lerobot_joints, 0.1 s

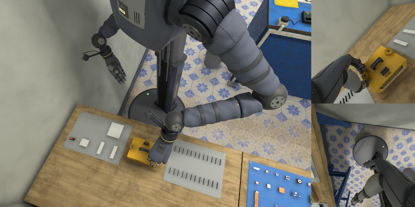R joints -45 9 0 122 39 -75 95, 175 -112 71, 9 92 -37, -8 -36 -93, 96, tips 15 -12 123, 21 106 124, 4 106 125, -13 107 122, -28 104 102. L joints -26 51 -18 125 0 -57 63, 342 310 102, 0 0 -100, -98 -21 0, 23, tips 16 -27 124, 23 -65 125, 6 -64 125, -9 -41 58, -22 -40 53. Torso joints 875. Base. Camera 424 392 847, -31 -30 -90, -68 73 -1
{"right_j1.pos": -44.9, "right_j2.pos": 9.4, "right_j3.pos": -0.4, "right_j4.pos": 122.1, "right_j5.pos": 38.8, "right_j6.pos": -74.7, "right_j7.pos": 94.7, "right_grip.pos": 100, "right_thumb_x.pos": 14.9, "right_thumb_y.pos": -12.0, "right_thumb_z.pos": 123.1, "right_index_x.pos": 21.1, "right_index_y.pos": 105.7, "right_index_z.pos": 124.2, "right_middle_x.pos": 3.9, "right_middle_y.pos": 106.3, "right_middle_z.pos": 125.3, "right_ring_x.pos": -12.5, "right_ring_y.pos": 106.7, "right_ring_z.pos": 121.6, "right_little_x.pos": -28.1, "right_little_y.pos": 104.4, "right_little_z.pos": 102.2, "left_j1.pos": -26.2, "left_j2.pos": 51.4, "left_j3.pos": -18.0, "left_j4.pos": 124.5, "left_j5.pos": -0.4, "left_j6.pos": -56.9, "left_j7.pos": 63.5, "left_grip.pos": 24, "left_thumb_x.pos": 15.9, "left_thumb_y.pos": -26.6, "left_thumb_z.pos": 124.4, "left_index_x.pos": 23.1, "left_index_y.pos": -64.8, "left_index_z.pos": 125.1, "left_middle_x.pos": 5.9, "left_middle_y.pos": -64.0, "left_middle_z.pos": 124.7, "left_ring_x.pos": -9.4, "left_ring_y.pos": -40.9, "left_ring_z.pos": 57.8, "left_little_x.pos": -21.6, "left_little_y.pos": -40.4, "left_little_z.pos": 52.7, "t1.pos": 874.8, "forward.pos": 0.0, "left.pos": 0.0, "turn_left.pos": 0.0}

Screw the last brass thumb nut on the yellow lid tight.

{"right_j1.pos": -44.8, "right_j2.pos": 9.4, "right_j3.pos": -0.4, "right_j4.pos": 122.1, "right_j5.pos": 38.9, "right_j6.pos": -74.9, "right_j7.pos": 94.8, "right_grip.pos": 100, "right_thumb_x.pos": 14.9, "right_thumb_y.pos": -12.0, "right_thumb_z.pos": 123.1, "right_index_x.pos": 21.1, "right_index_y.pos": 105.6, "right_index_z.pos": 124.3, "right_middle_x.pos": 3.9, "right_middle_y.pos": 106.3, "right_middle_z.pos": 125.3, "right_ring_x.pos": -12.6, "right_ring_y.pos": 106.7, "right_ring_z.pos": 121.6, "right_little_x.pos": -28.1, "right_little_y.pos": 104.3, "right_little_z.pos": 102.2, "left_j1.pos": -22.8, "left_j2.pos": 35.8, "left_j3.pos": -16.7, "left_j4.pos": 124.6, "left_j5.pos": -11.3, "left_j6.pos": -77.0, "left_j7.pos": 73.6, "left_grip.pos": 27, "left_thumb_x.pos": 16.1, "left_thumb_y.pos": -25.9, "left_thumb_z.pos": 124.2, "left_index_x.pos": 23.6, "left_index_y.pos": -66.9, "left_index_z.pos": 125.0, "left_middle_x.pos": 5.9, "left_middle_y.pos": -66.8, "left_middle_z.pos": 124.7, "left_ring_x.pos": -9.5, "left_ring_y.pos": -40.9, "left_ring_z.pos": 57.8, "left_little_x.pos": -21.0, "left_little_y.pos": -40.3, "left_little_z.pos": 52.3, "t1.pos": 874.5, "forward.pos": 0.0, "left.pos": 0.1, "turn_left.pos": 0.0}
